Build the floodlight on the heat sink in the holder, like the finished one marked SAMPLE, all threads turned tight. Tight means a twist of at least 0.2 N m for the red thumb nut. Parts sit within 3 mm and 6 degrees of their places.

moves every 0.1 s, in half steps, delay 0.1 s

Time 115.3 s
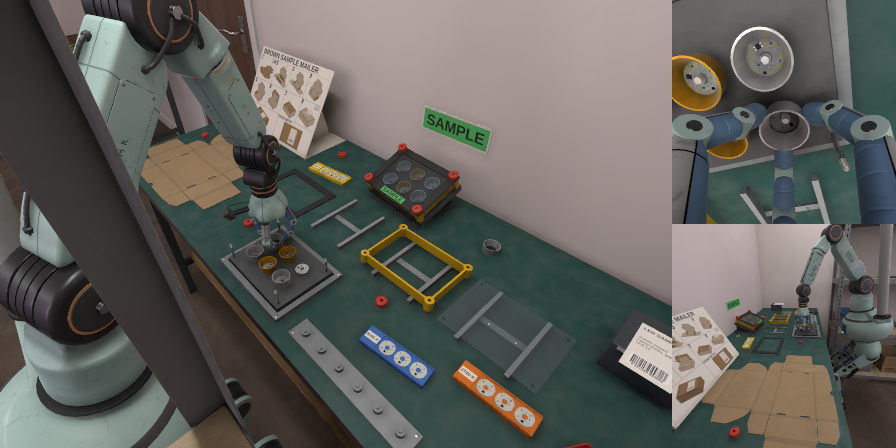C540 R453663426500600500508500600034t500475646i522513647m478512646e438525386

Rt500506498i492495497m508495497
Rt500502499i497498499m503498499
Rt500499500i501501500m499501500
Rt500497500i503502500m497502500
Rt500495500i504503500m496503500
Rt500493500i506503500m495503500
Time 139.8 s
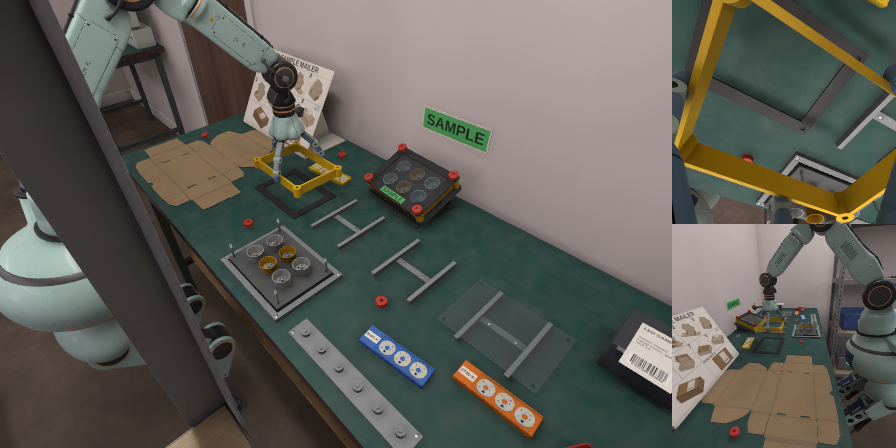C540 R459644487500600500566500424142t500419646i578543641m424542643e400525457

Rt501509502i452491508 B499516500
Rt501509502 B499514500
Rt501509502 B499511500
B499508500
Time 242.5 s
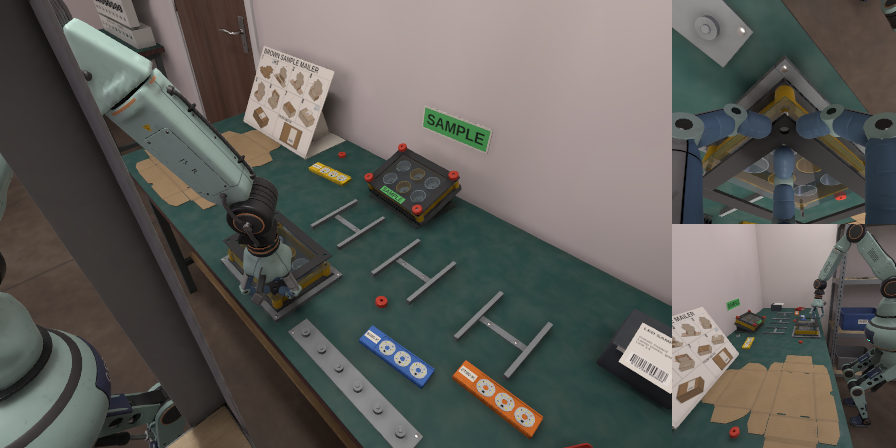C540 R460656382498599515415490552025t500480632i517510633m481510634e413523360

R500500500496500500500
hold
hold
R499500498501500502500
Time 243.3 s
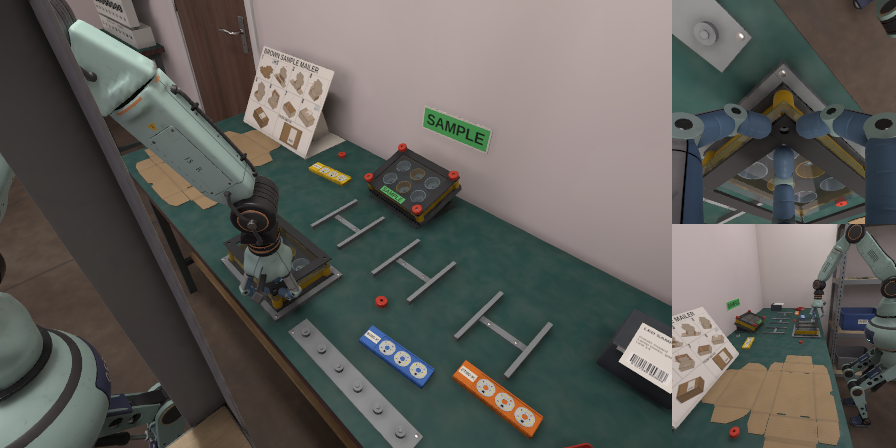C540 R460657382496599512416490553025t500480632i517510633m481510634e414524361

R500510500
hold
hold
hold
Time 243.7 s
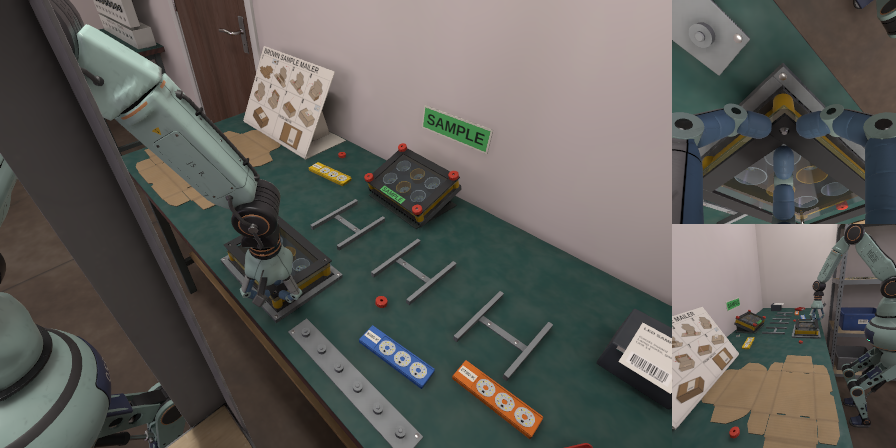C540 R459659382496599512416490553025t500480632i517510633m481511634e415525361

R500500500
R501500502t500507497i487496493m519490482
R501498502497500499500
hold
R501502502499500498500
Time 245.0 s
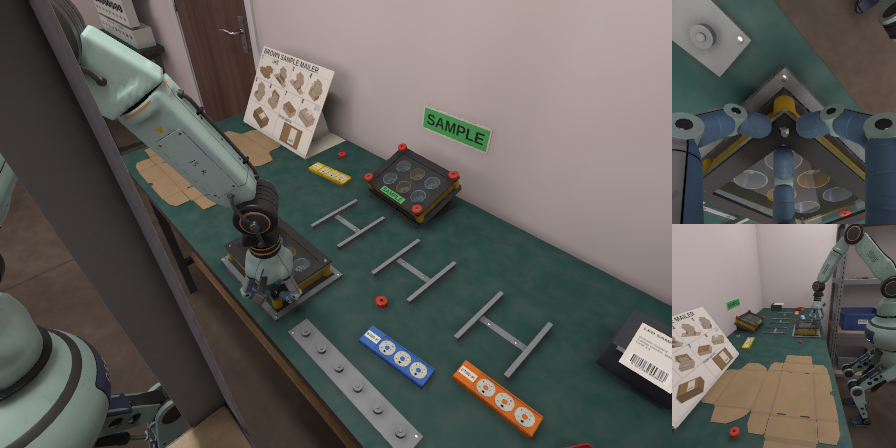C540 R460660382497600509416493553025t500480633i517510633m481510633e415526362

R500506500493500498500
R500504500
hold
hold
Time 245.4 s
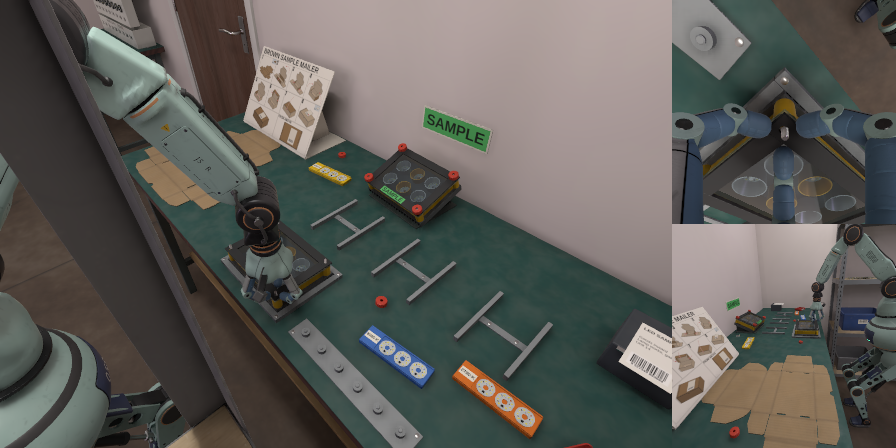C540 R460661382498600505416496553025t500480633i517510633m481510633e416526364

Rt500505498i490497495m515493488
R500500500t500502499i496499498m506497496
Rt500499500i501501500m499501500
Rt500496500i503502500m497502500
Rt500494500i505503500m495503500
Rt500494500i506503500
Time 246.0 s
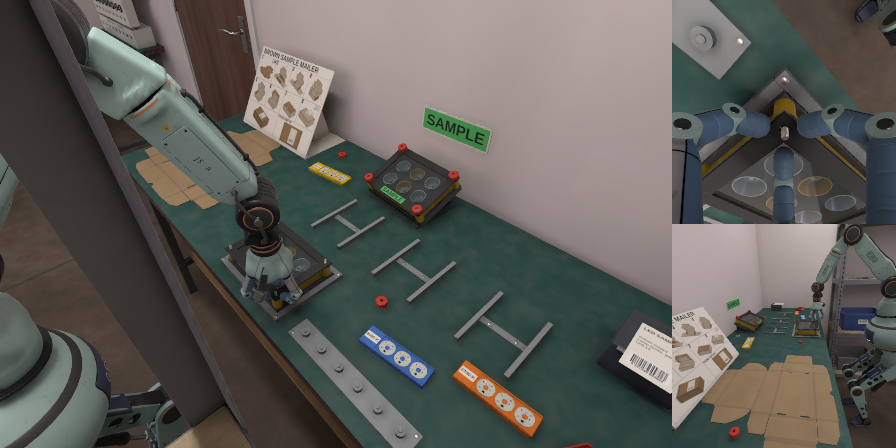C540 R460661382498600505415496553028t500478633i518511633m480511633e416526364

hold
hold
Ri501501500
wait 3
R500470500
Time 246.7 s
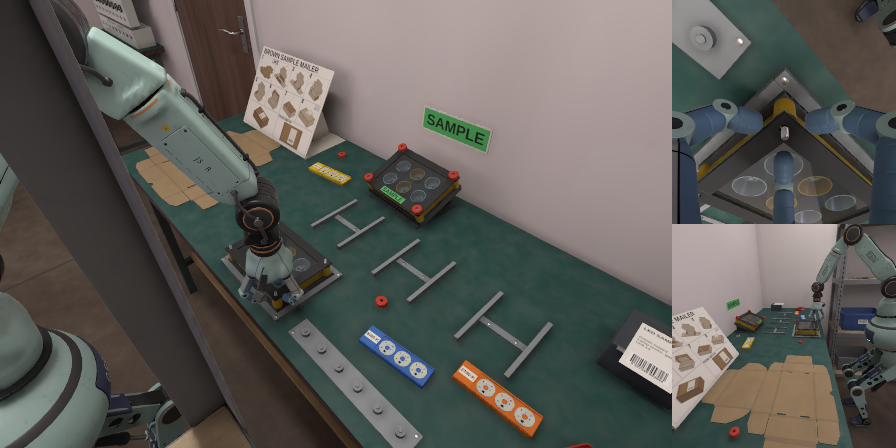C540 R460661382498600505415496553038t500473633i523514633m476513633e416526364

R500438500
R497430499
R499444498
R500468500
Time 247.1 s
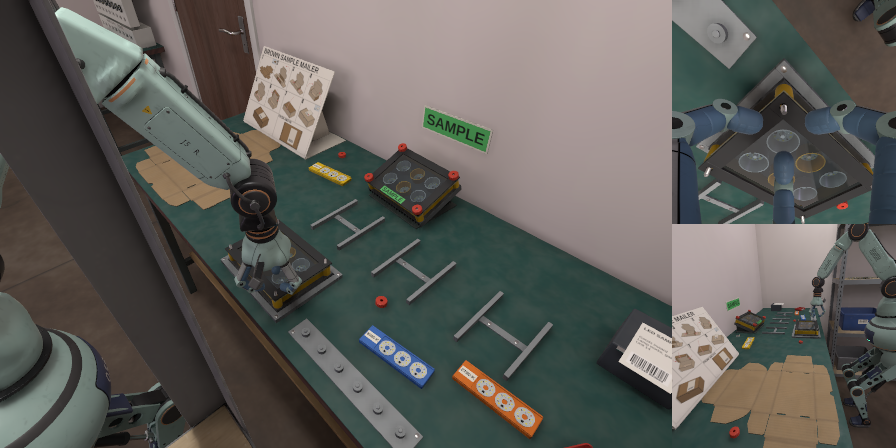C540 R459651382498600505415496553038t500473633i523514633m476513633e409521361

R501490502
hold
hold
hold
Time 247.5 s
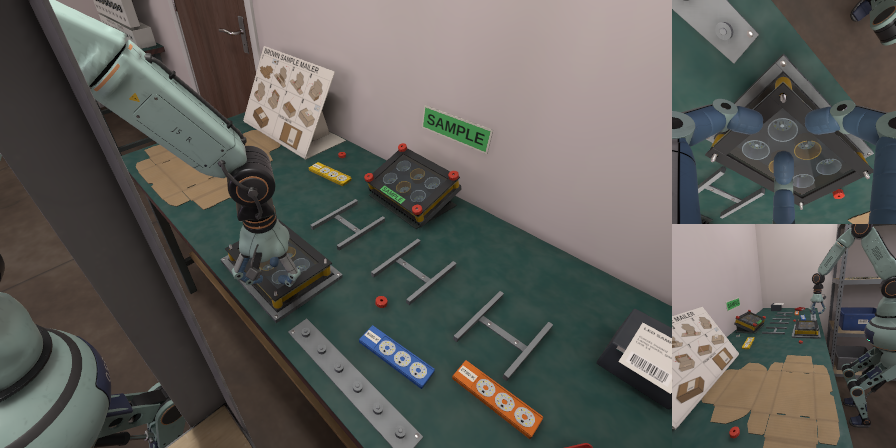C540 R459647382498600505415496553038t500473633i523514633m476513633e407519360

Rt500494505i506503505m495503505
Rt500481512i520512514m480512514
Rt500460515i532519515m468519515
Rt500452509i538522509m462522509
hold
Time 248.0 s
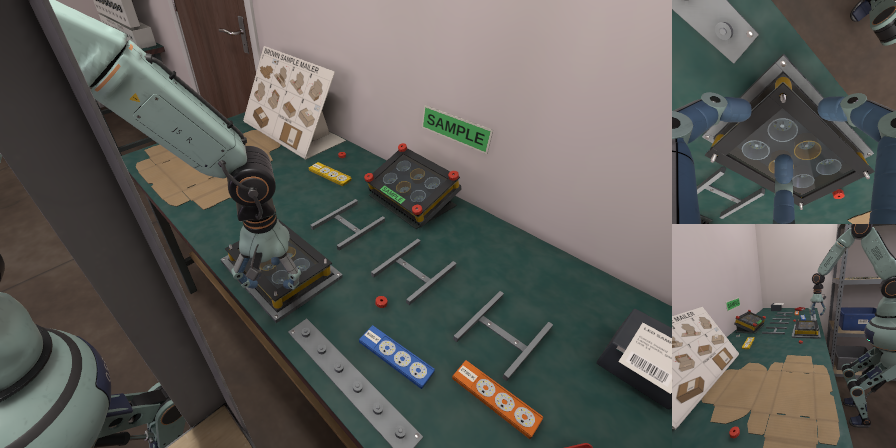C540 R459647382498600505415496553076t500455645i540523646m460523646e407519360

Rt500481498i519510498m482511498
Ri509505498
hold
R498500505t500505500i495498500m504497500
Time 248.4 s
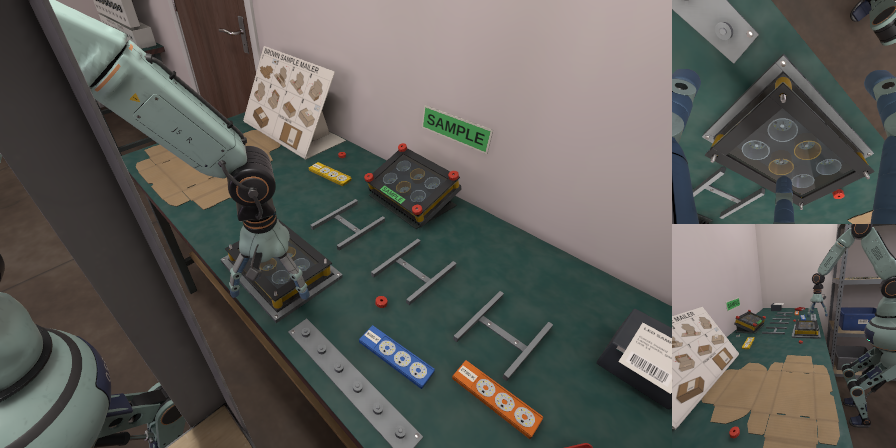C540 R459647382498600505415496553142t500418647i570540647m431540647e407519360

R488502530500498500500t500515500i490494500m510494500
R475506559498494501500t500512500i490494500
R466510579497492499500t500510499i491495499m508495499
R460510592499492498500t500505499i491495499m508495499
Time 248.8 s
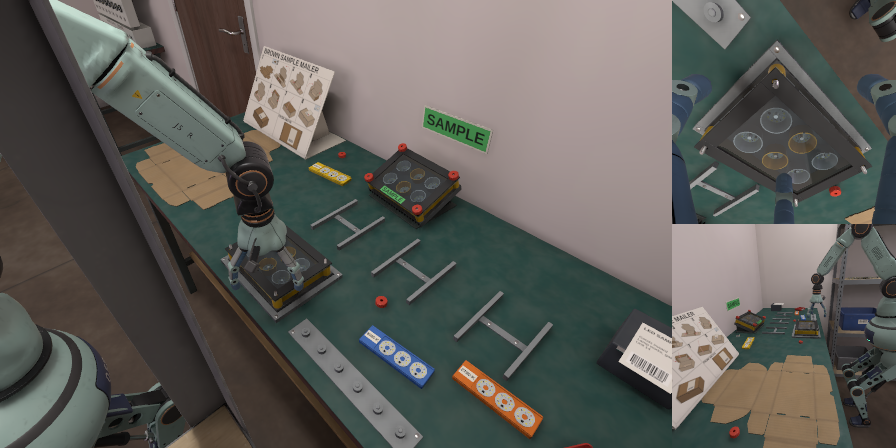C540 R457647389498600504414496552125t500430647i562536647m438536647e406520363

R457508595500492500500t500504500i491495500m509495500
R459510595500490500500t500505500i490494500m510494500
R460510594500490500500t500506500i489494500m510494500
R459510595500490500500t500508500i490494500m510494500
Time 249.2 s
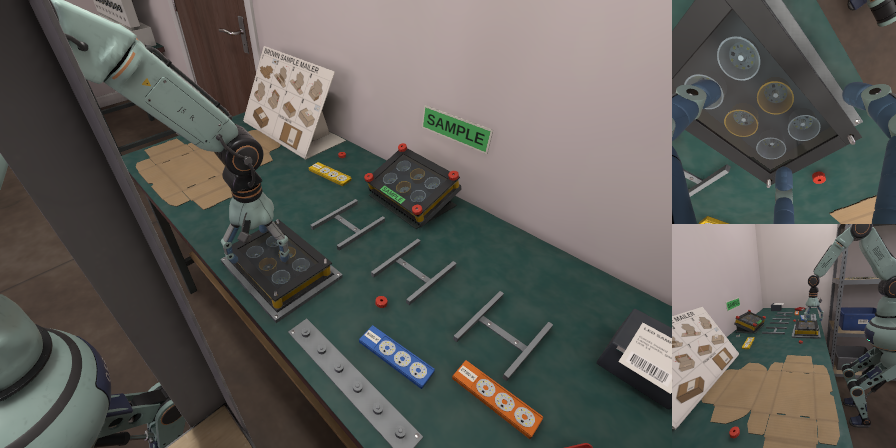C540 R448650409498600502411497546107t500436647i552530647m448530647e404522372

R458510593500492500500t500508500i490494500m510494500
R459510595499492498500t500508500i490494500m510494500
R459510595499490498500t500508500i490494500m510494500
R459510595500490500500t500508500i490494500m511494500
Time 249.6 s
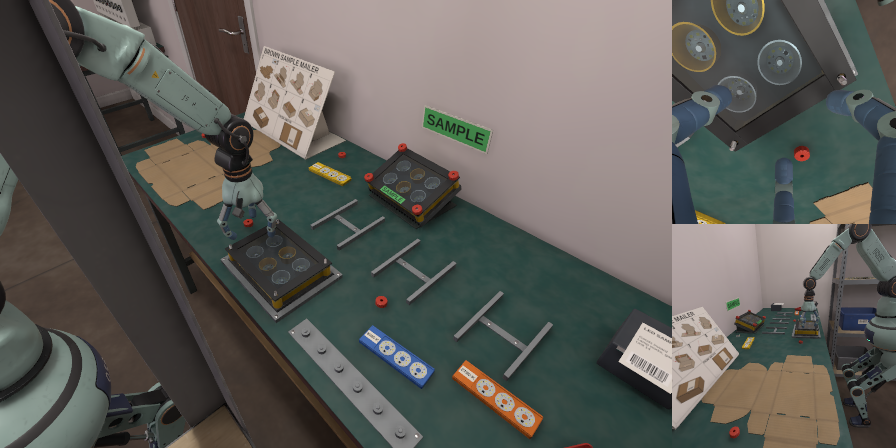C540 R439652430499600501408499540082t500445647i540523647m459523647e402527382

R460512594500490500500t500509500i490494500m511494500
R462516587500490500500t500512500i489494500m511494500
R472530562t500512500i495498500m505497500
R485542533502498499500t500512500i495497500m505497500
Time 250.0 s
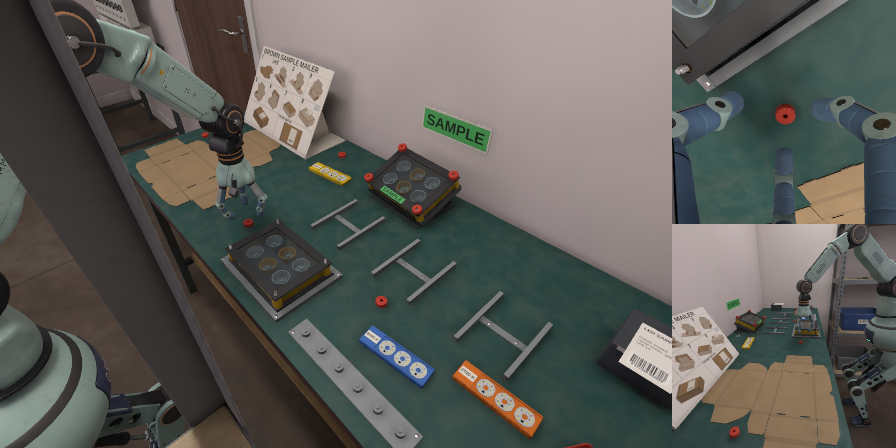C540 R430654450500600499405500532057t500456647i528516647m472516647e399534393

R494530513t500512500
Rt500503499i494496498m507496498
Rt500511496i484491493m516491493
Rt500503499i496498499m504498499
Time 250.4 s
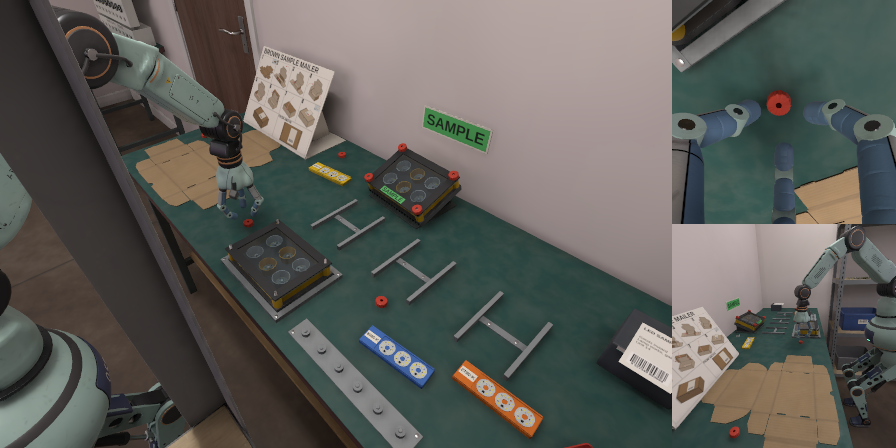C540 R428660454500600500405500531040t500470647i523513646m477513647e400539398

Rt500510498i492495497m508495497
Rt500497502i507504503m493504503
Rt500498502i508504503m492504503
hold
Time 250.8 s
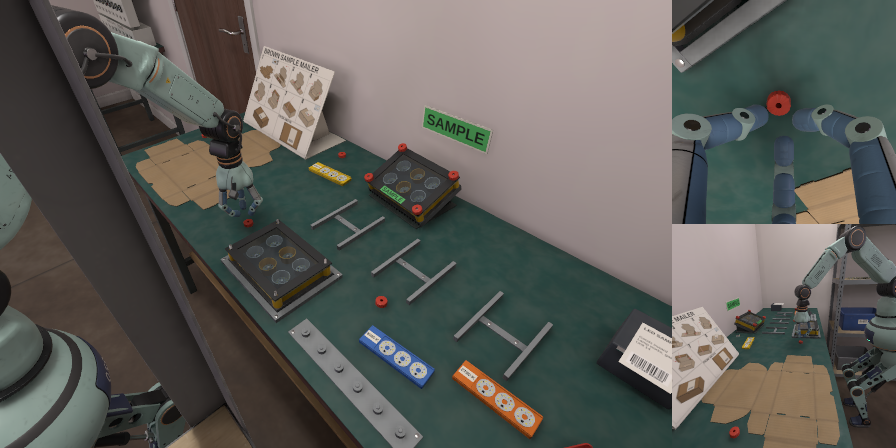C540 R428660454500600500405500531022t500477645i515508643m485509644e400538398

hold
R506518498
R509534496i501501500
R510538498
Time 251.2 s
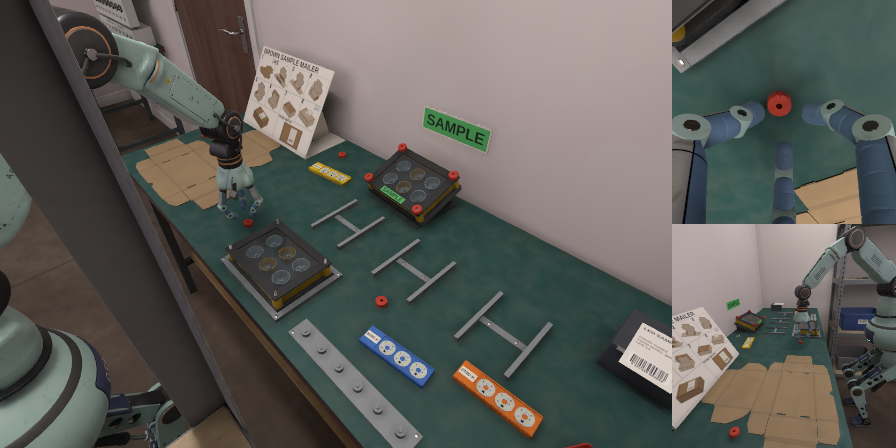C540 R429663454500600500405500531037t500473647i523513647m477513647e401541399

R504532500
R500526500
R500518500
hold
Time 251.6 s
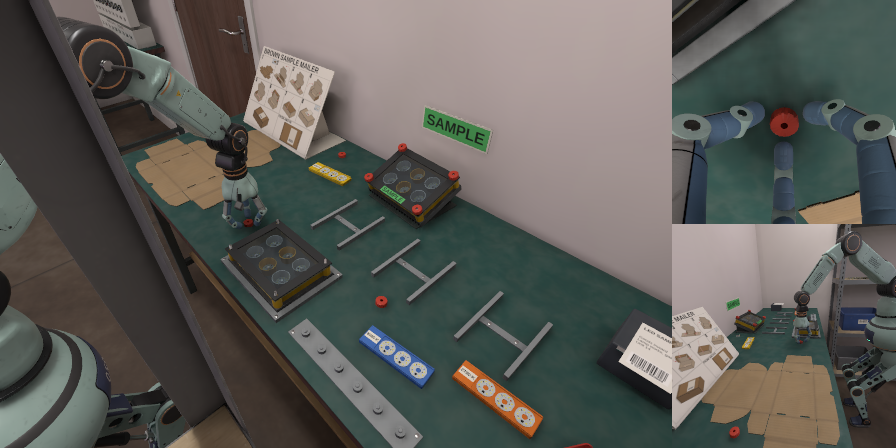C540 R430669454500600500405500531038t500473647i524514647m477513647e402544400

hold
R500500500t500506500i496498500m505497500
hold
Rt500506500i496498500m505497500
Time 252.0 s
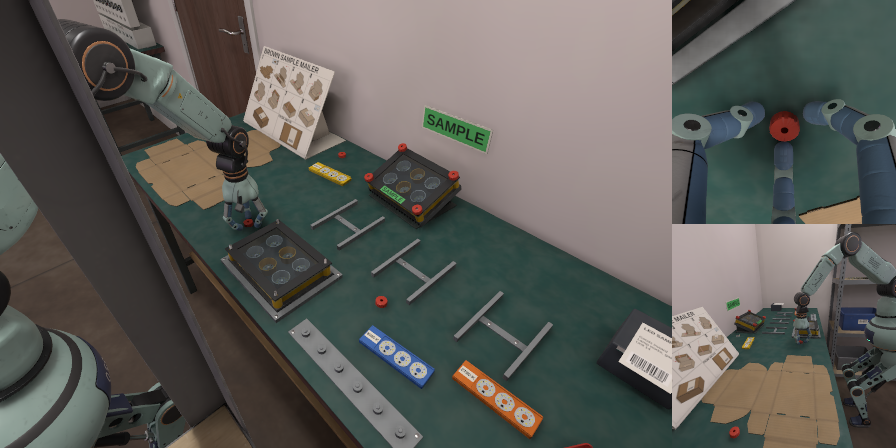C540 R430670454500600500405500531037t500474647i523513647m477513647e402544401

Rt500506500i496497500m505497500
Rt500505500i496497500m505497500
Rt500506500i496497500m505497500
Rt500501499i499500499m502499499
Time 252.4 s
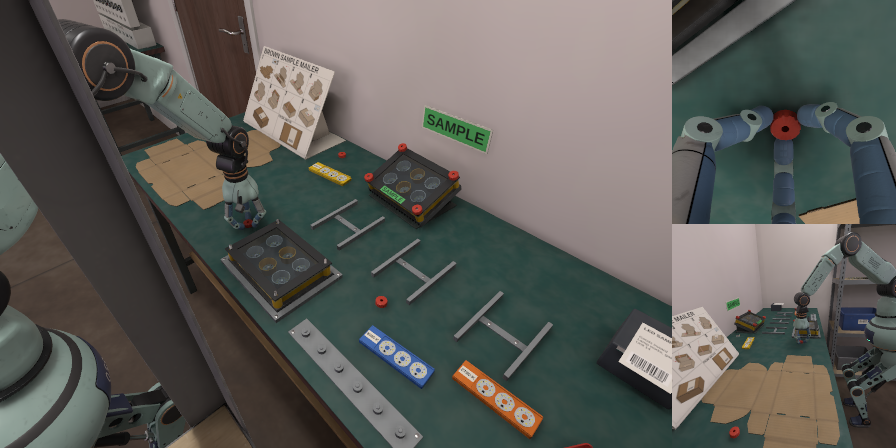C540 R430670454500600500405500531024t500481647i519510647m483510647e402544401

Rt500506497i493496497m508496496
Rt500510495i487493493m514492492
Rt500514494i483490491m517490490
Rt500513494i483491491
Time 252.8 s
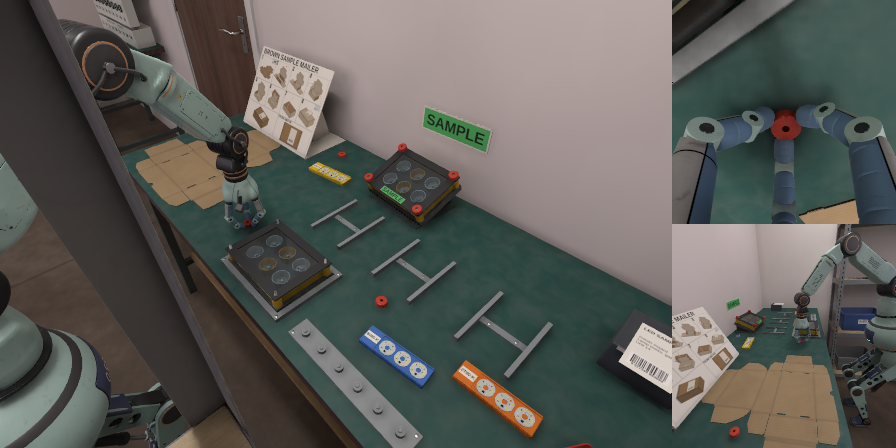C540 R430670454500600500405500531021t500483646i518510646m485509647e402544401

hold
hold
R500474494
R499450485500496500500
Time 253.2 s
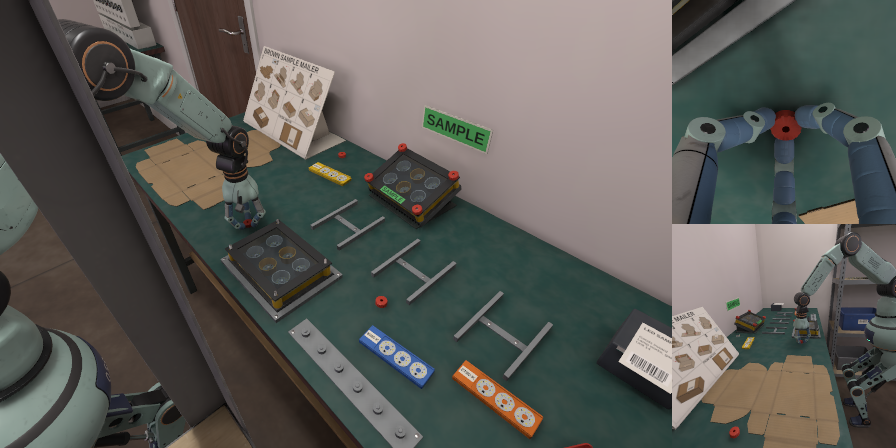C540 R430670454500600500405500531020t500483646i517509646m485509646e402544401

R496450467500476500500
R494460449500456500500
R493464436498444501500
R492462428498442501500
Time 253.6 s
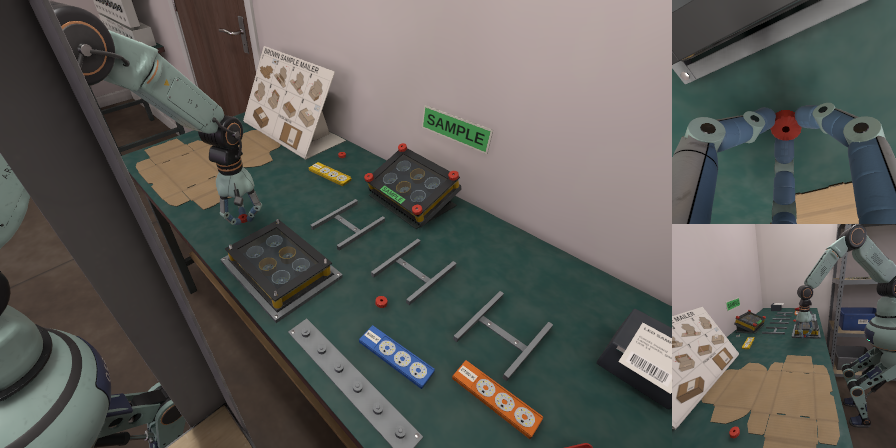C540 R429659445500600501400500509020t500483646i517509646m485509646e400532391

R492462426500442500500
R491462424500440500500
R492462426497440499500
R492466428497444499500
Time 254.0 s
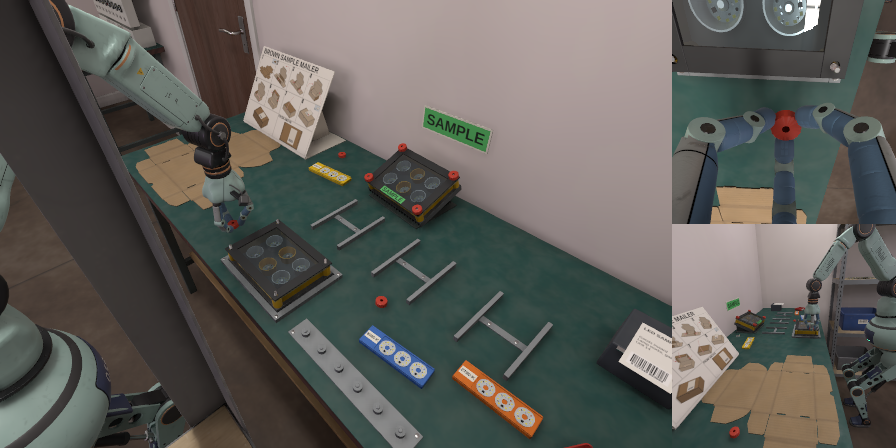C540 R427652431500600501405500470020t500483646i517509646m485509646e397524382

R494484445498456501500
R496502465498472501500
R498506484498486501500
Ri483492491m515489491
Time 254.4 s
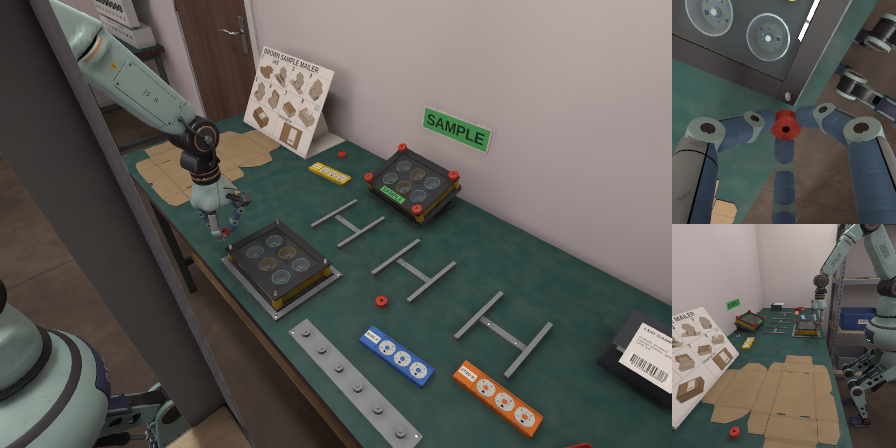C540 R426648419500600501420500441020t500483646i517509646m485509646e394518374

hold
hold
R503502501
R504506500
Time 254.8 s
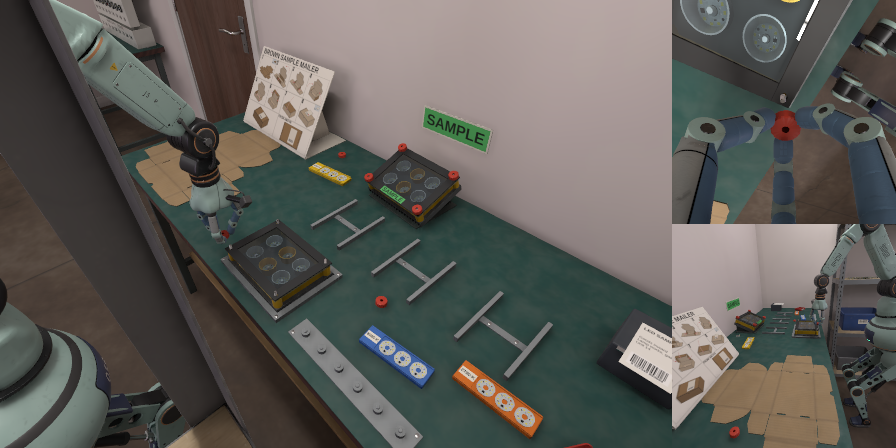C540 R426648418500600500421500439020t500483646i516510646m484508646e394518374

R506510500
R506510500
R504510500
R504510499i485491492
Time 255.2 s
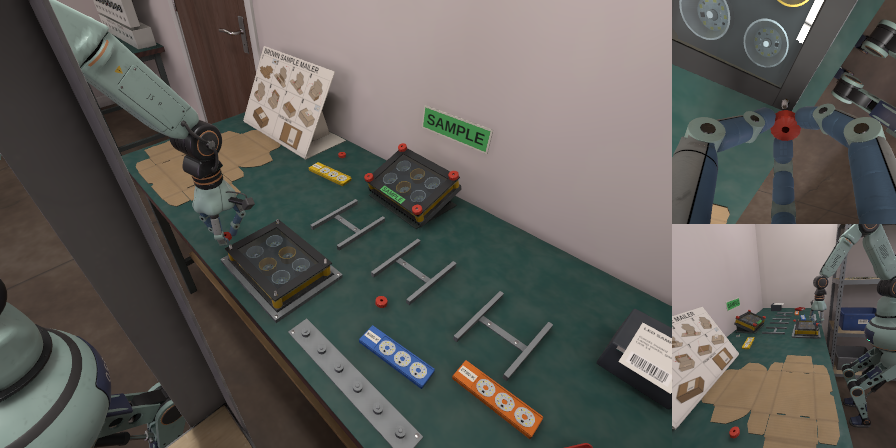C540 R427650418499600500421500439020t500483646i516510646m484508646e395519375

R504510499
R504510500
R504510500
R502510499
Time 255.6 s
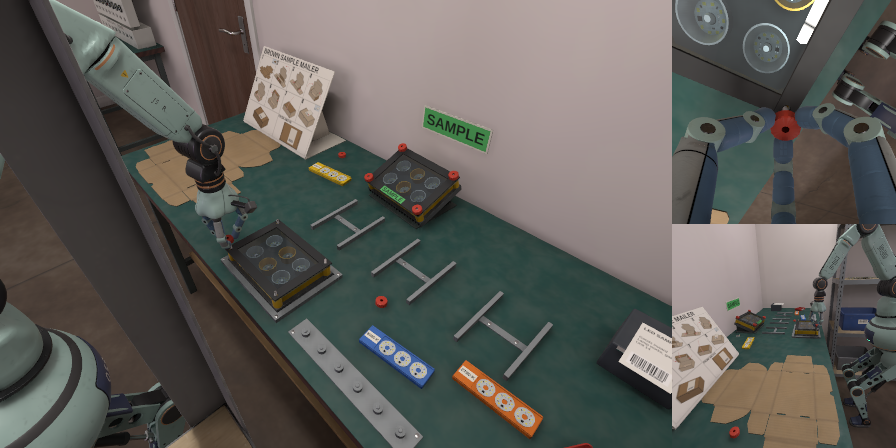C540 R428652418499600500421499439020t500483646i517510646m484508646e396520376

R500510500
R500508500
R500508500
R500508500
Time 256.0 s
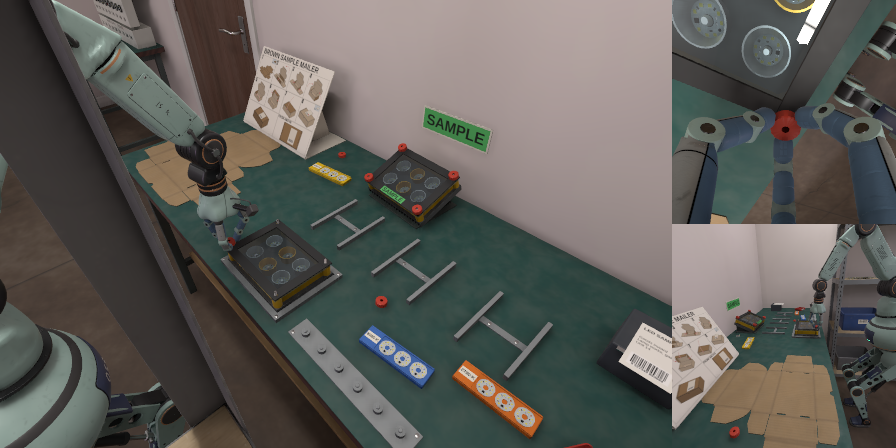C540 R428654418499600500421499439020t500483646i517510646m484508646e398522378

R500508500
R500506500m516491491
R500506500
R500500500
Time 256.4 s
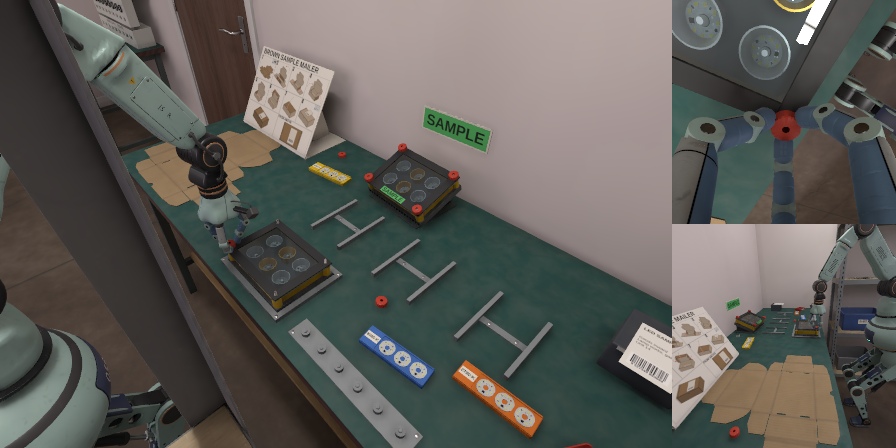C540 R428656418499600500421500439020t500483646i517510646m485508646e398522378

hold
hold
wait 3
R501500502500550500500
R501500502500598500500
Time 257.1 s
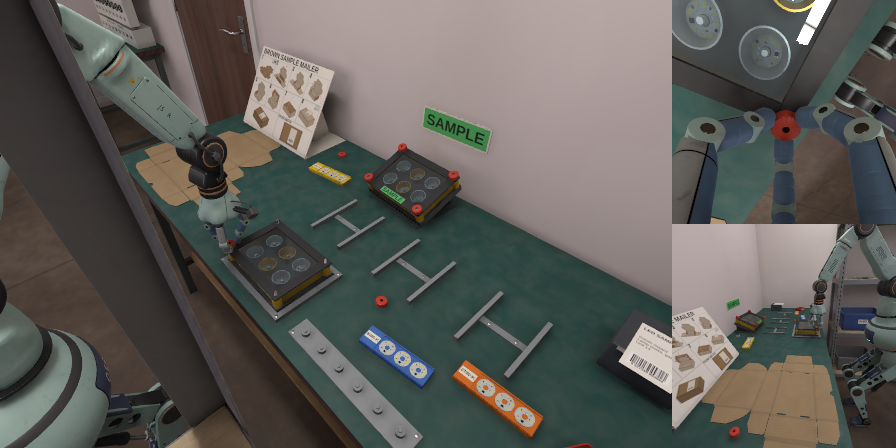C540 R428656418499600500421500439020t500483646i517510646m485509646e398522378

R500500500500614500500
R500500500500618500500
R500500500501620502500
R499500503501616502500i483493492m514489492
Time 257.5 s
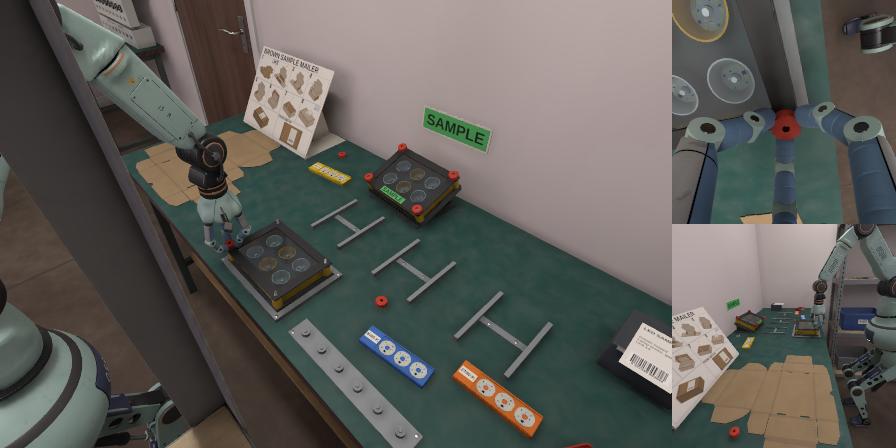C540 R428656418500600500401500516020t500483646i518509646m486509646e398522378

R499500503500616500500
R499500503500618500500
R499500503500620500500
R499502503501618502500
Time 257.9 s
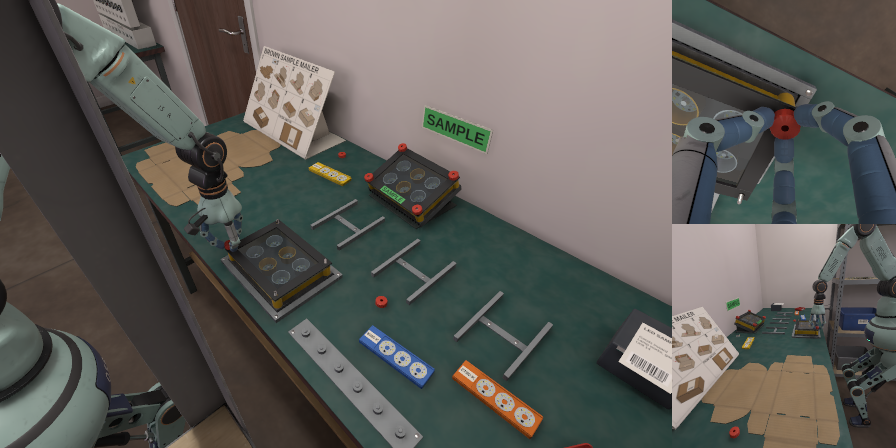C540 R428656418500600500450500587020t500482647i518508646m486508646e398522378

R499502503503618501500
R499500503502616499500
R500500504500618500500
R500502504501618502500
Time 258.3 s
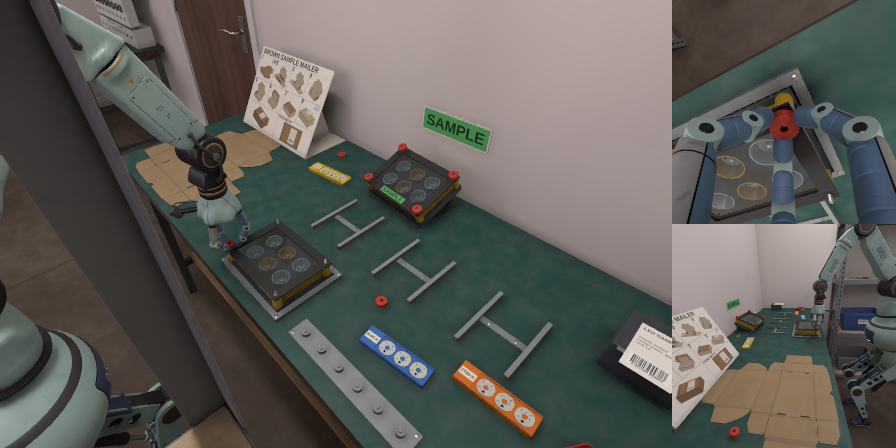C540 R428656417500600500536500593020t500482647i517508646m485508646e398522378

R501502504503618501500
R501500504502618499500
R501500504500618500500
R501502504501618502500
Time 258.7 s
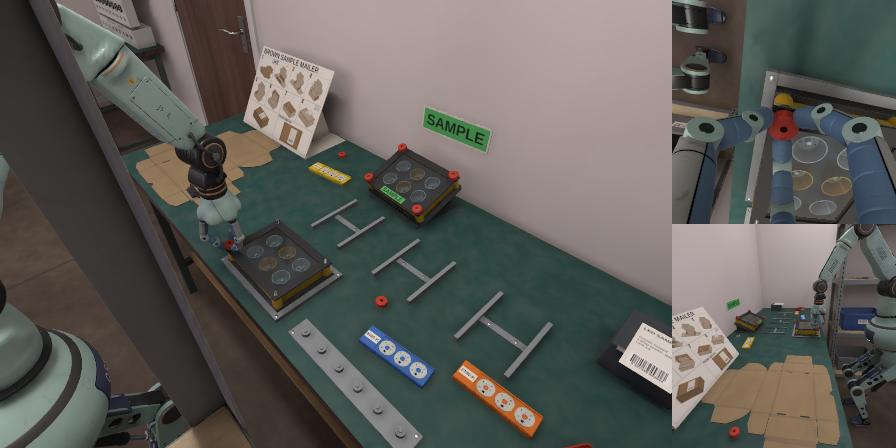C540 R428656417500600500595500530020t500482647i516508646m484507647e398522378

R501502504503616501500t500514493i486493493m516491491
R501500504502618499500
R501500504500618500500
R501502504500618500500
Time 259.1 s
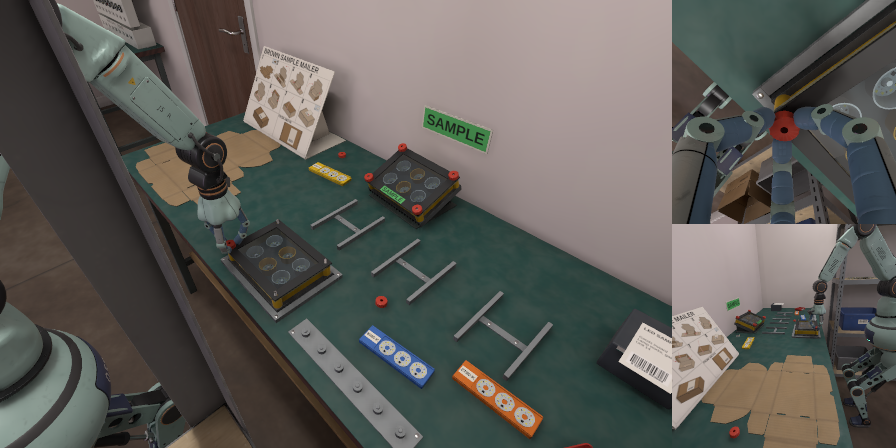C540 R428656418499600500583500445020t500483646i516509646m483508647e398522378

R503502503502618499500
R503500501502616499500t500510496i490493495m513492494
R501500502500616500500t500503499i496497498m505497498
R501502502500600500500t500499500i501500500m499500500
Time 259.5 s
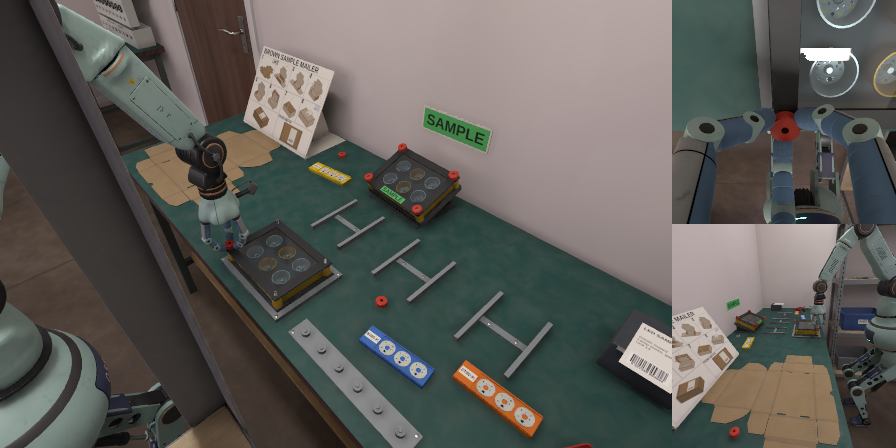C540 R428656418500600500509500400020t500483646i516510646m484508647e398522378

R501502502500522500500t500497500i502502500m497501500
R501502502500436500500t500495500i503503500m495502500
R500502500500398500500t500494500i504502500m495503500
R500500500500392500500m496503499
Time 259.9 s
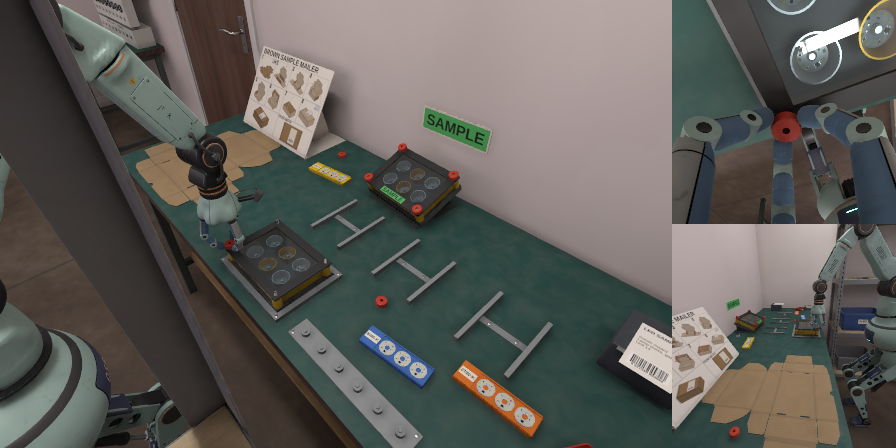C540 R428656418500600500492500400026t500480646i518512647m481510647e398522378

R502500499499390498500i502500500m499502499
R502500499499390498500
R500500500500390500500m501500500
R500500500500390500500
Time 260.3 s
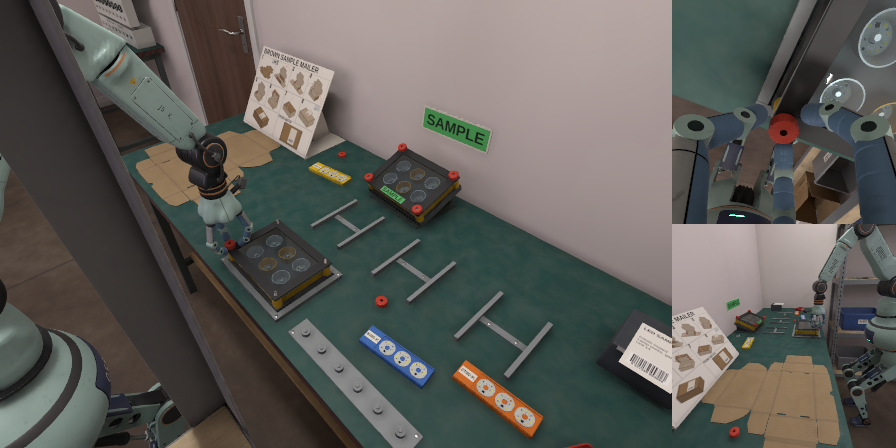C540 R428656418500600500568500426033t500476646i521512647m478512646e398522379

R500500500500390500500
R500500500500390500500
R500500500500390500500
R500500500500390500500
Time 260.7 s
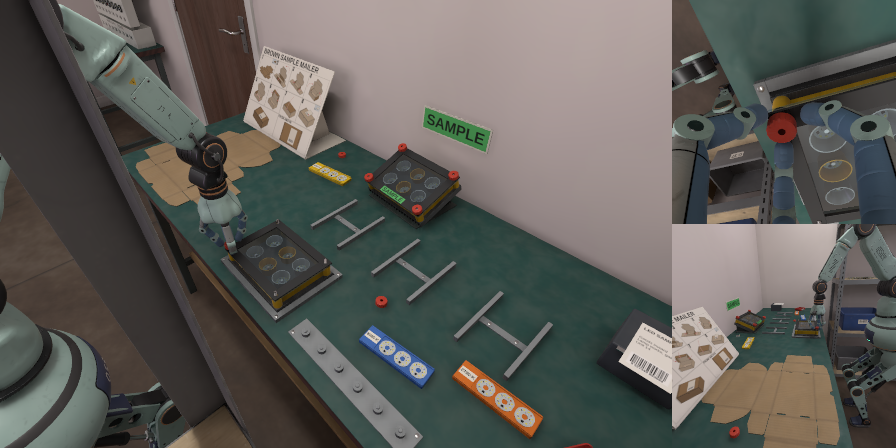C540 R428656418500600500600500501033t500476646i522512647m479512646e398522378

R500500500499390498500
R500500500499388498500
R500500500500388500500
R500500500500390500500
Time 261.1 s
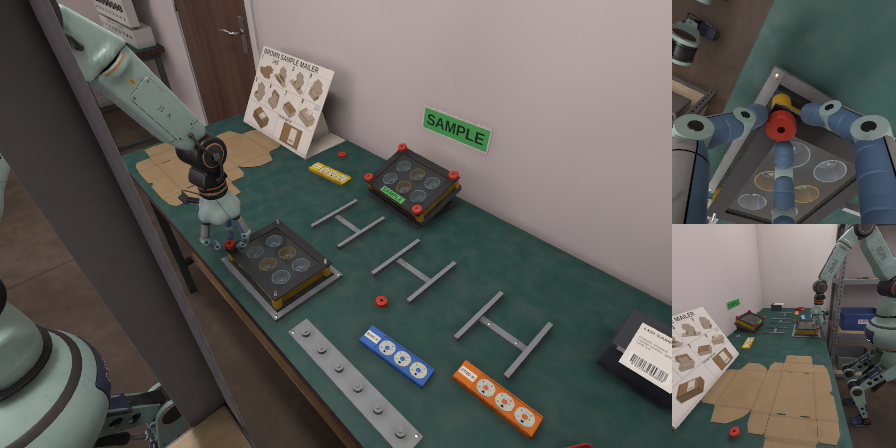C540 R428656418500600500566500575033t500476646i522512647m479512646e398522378

R500500500499392498500
R500500500499390498500
R500500500500390500500
R500500500500390500500
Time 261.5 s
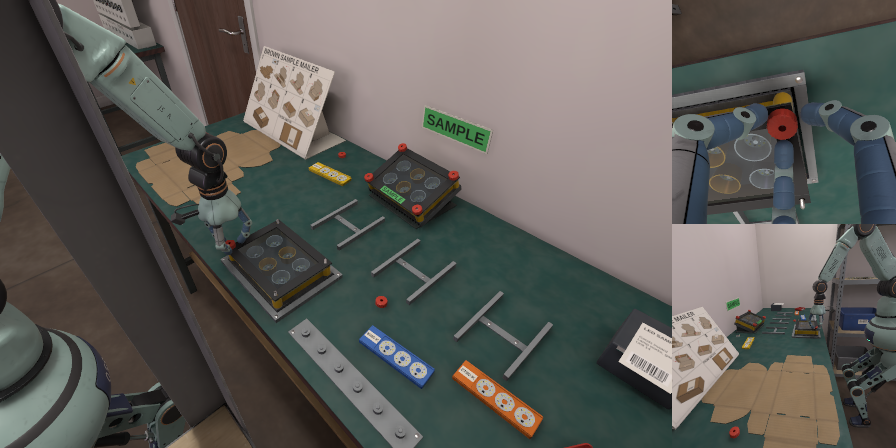C540 R428656418500600500489500599033t500476646i522512647m479512646e398522378

R500500500499390498500
R500500500499390498500
R500500500499388498500
R500500500499390498500
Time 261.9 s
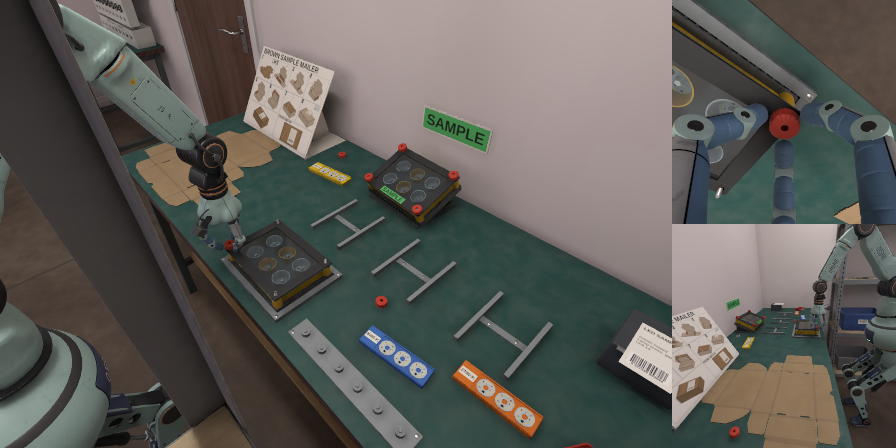C540 R428656418500600500413500549033t500476646i522512647m479512646e398522378

R500500500500390500500
R500500500500390500500t500504500i496498500m504498500
R500500500499390498500
R498500501499398498500t500504500i496498500m504498500
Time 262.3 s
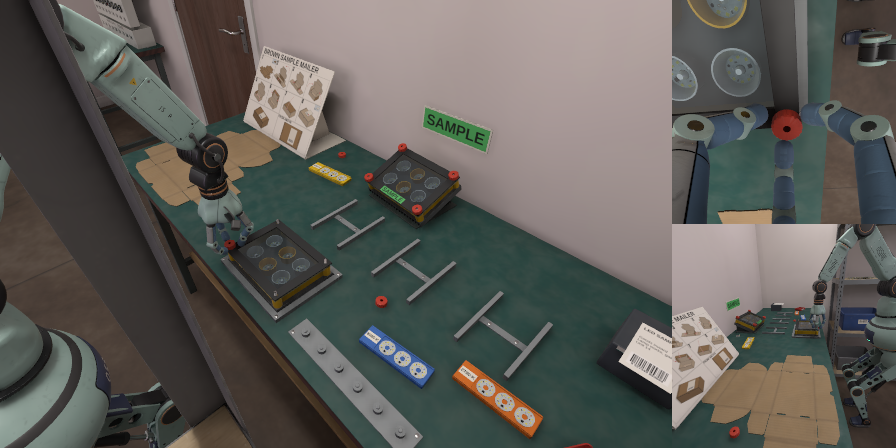C540 R428656418499600500402499478032t500476646i521512647m479512646e398522378

R500500500500438500500t500504500i499500500m504498500
R500500500500478500500t500504500m504498500
Rt500504500m504498500
R500500500t500504501i500499500m499500500
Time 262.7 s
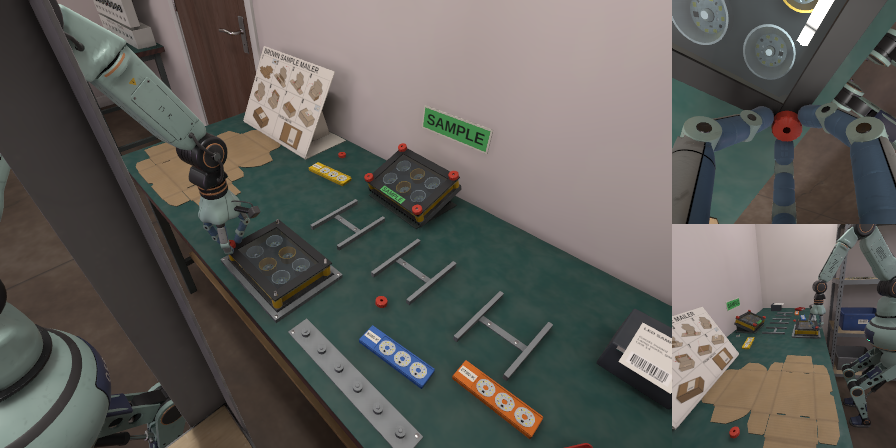C540 R428656418500600500425500434024t500482646i519512647m483510647e398522378

R500500500500508500500t500502499i495496498m504497498
R500500500500546500500t500507496i488492494m511494494
R499500498500588500500t500510494i484491492m515491492
R500500500501606502500t500509496i487494494m512492494
